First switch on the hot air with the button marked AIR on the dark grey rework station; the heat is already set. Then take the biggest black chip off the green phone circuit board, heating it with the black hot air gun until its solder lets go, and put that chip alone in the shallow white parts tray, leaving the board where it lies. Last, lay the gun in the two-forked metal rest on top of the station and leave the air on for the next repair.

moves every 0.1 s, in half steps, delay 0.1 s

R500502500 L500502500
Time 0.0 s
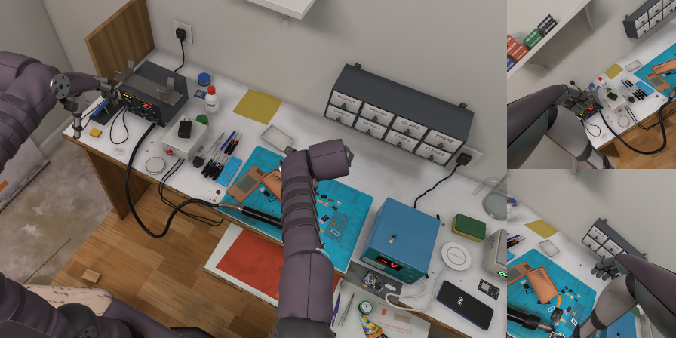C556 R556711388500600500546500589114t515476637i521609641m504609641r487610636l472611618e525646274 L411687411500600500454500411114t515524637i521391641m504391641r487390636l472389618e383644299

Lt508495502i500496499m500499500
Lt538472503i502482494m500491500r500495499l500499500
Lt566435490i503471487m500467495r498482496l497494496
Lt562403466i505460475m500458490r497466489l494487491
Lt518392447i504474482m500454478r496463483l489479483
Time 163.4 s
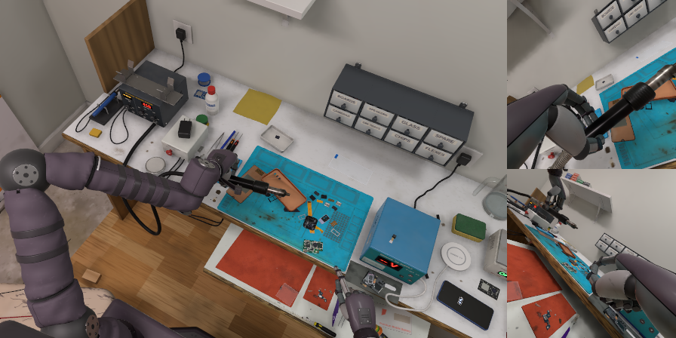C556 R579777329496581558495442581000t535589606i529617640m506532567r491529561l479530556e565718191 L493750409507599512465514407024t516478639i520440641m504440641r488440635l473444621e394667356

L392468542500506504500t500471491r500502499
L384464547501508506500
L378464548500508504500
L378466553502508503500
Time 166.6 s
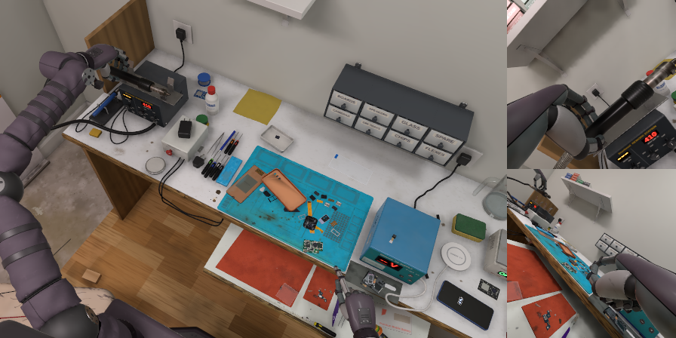C556 R579777329497581558495442581000t535589606i529617640m506532567r491529561l479530556e565718191 L402727492513592537451538421024t516478640i521439641m504440641r488442634l473444621e366696361

hold
hold
hold
L503502510
L509504523503502501500
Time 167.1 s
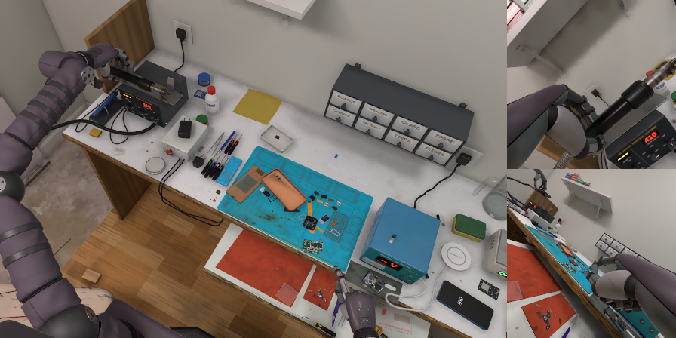C556 R579777329496581558495442581000t535589606i529617640m506532567r491529561l479530556e565718191 L402727492513592536451538422024t516478640i521439641m504440641r488442634l473444621e366696362

L517506545504502502500
L524510565506500503500
L527518570506500503500
L525530566505500504500
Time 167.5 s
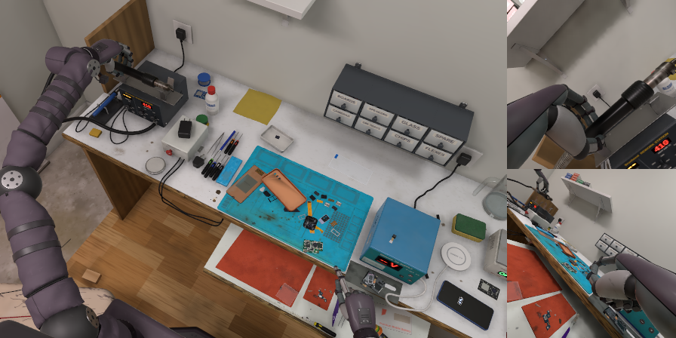C556 R579777329497581558495442581000t535589606i529617640m506532567r491529561l479530556e565718191 L404728500513592538451539422024t516478640i521439641m504440641r488442634l473444621e373700367

L519542549
L514552531
L505554516
L500550507503500501500
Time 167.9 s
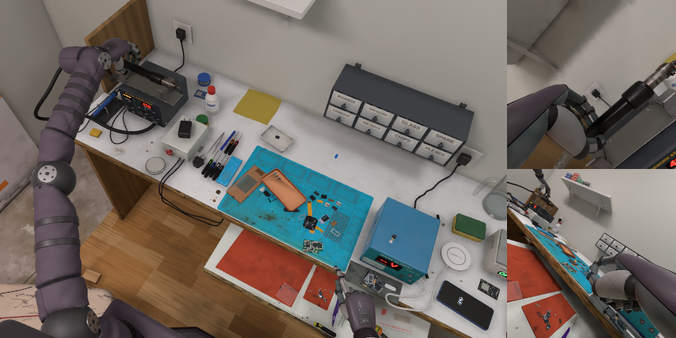C556 R579777329497581558495442581000t535589606i529617640m506532567r491529561l479530556e565718191 L407734508511591539450539423024t516478640i521439641m504440641r488442634l473444621e388707376

L501538502
L500528500
hold
L500508500
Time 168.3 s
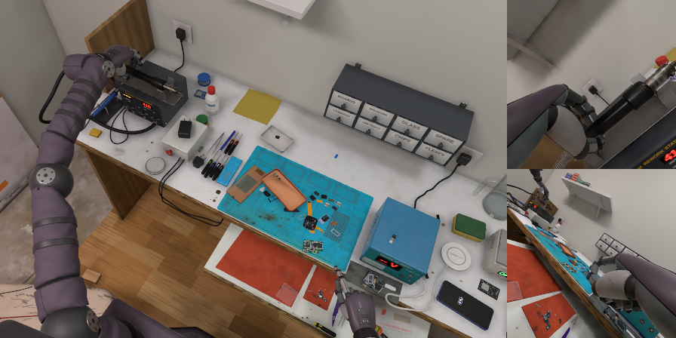C556 R579777329497581558495442581000t535589606i529617640m506532567r491529561l479530556e565718191 L407741508511591540450540423024t516478640i521439641m504440640r488442634l473444621e386710376

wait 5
L502500499
hold
hold
hold
L502504499499502498500
L503508501499504498500
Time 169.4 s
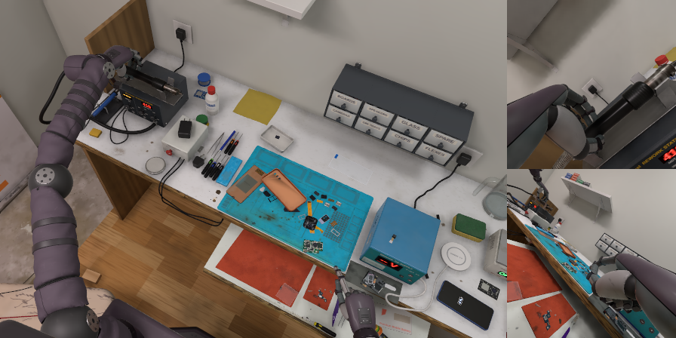C556 R579777329496581558495442581000t535589606i529617640m506532567r491529561l479530556e565718191 L407741508511591540451540423024t516478640i521439641m504440640r488442634l473444621e385710375

L503516501500504496500
L501520502500506496500
L500522500
L500520500499504498500
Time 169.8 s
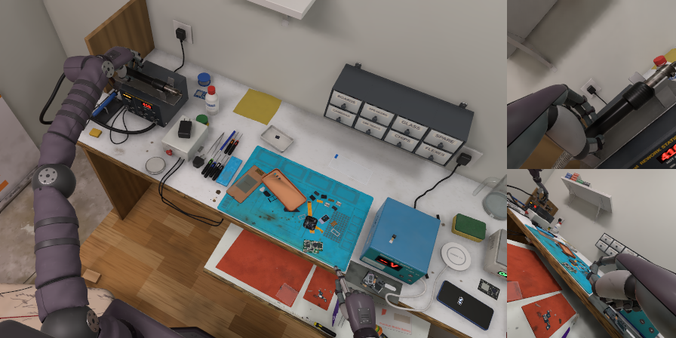C556 R579777329496581558495442581000t535589606i529617640m506532567r491529561l479530556e565718191 L408743508513591539450540423024t516478640i521439641m504440640r488442634l473444621e387711376

L502516499
L500514500
L502512499
L500512500
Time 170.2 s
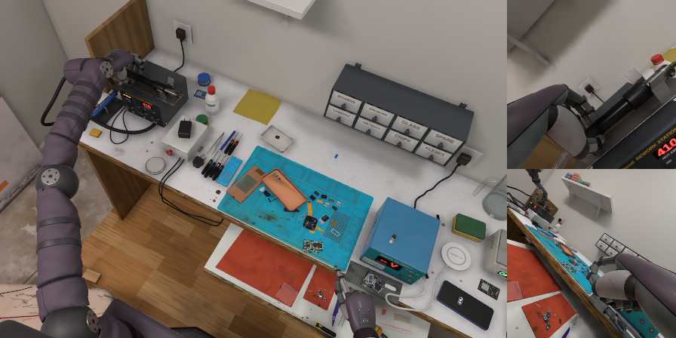C556 R579777329496581558495442581000t535589606i529617640m506532567r491529561l479530556e565718191 L408745508514591538450540423024t516478640i521439641m504440640r488442634l473444621e388713377

Lt495472491r500500501
hold
hold
L500508500497500499500t497486497i499509497m500505498
Lt501500500i500500501m500501500r500500499
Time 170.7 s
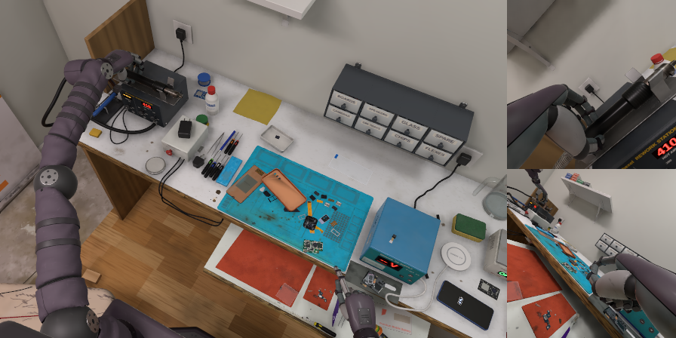C556 R579777329496581558495442581000t535589606i529617640m506532567r491529561l479530556e565718191 L408746508514591539450541424024t515478639i521439641m504440640r488443634l473444621e387713377

L500504500t500502500i500498500m500498500r500497500l500498500
Lt500503500i500496500m500495500r500495500l500495500
L502500499t499507500i500490499m500491500r500493501l500485500
Lt499507500i500491499m500492500r500491502
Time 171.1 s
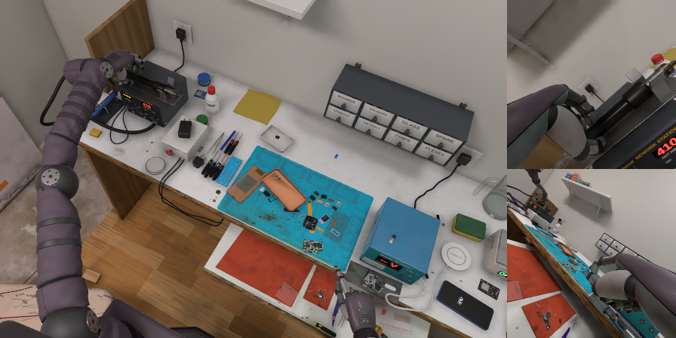C556 R579777329496581558495442581000t535589606i529617640m506532567r491529561l479530556e565718191 L407746508515591538450540423032t516483640i521436642m504437641r488442633l473440621e388713377

Li500495499r499488503
L502504499t499500500r499486502l500496500
L503504498t500498500i500501500r499486502
L503500498r499484503
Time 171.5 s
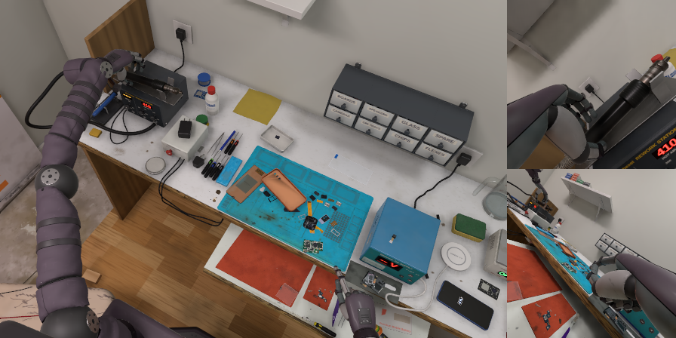C556 R579777329496581558495442581000t535589606i529617640m506532567r491529561l479530556e565718191 L407745508515591538450540423043t515488640i521429641m504430641r488435634l472428621e388713377

L504490495r499485503
L503478489r499485503
L501464481r499486503e464478482
L497452471t500505500i500495500m500494500r500492501l500494500
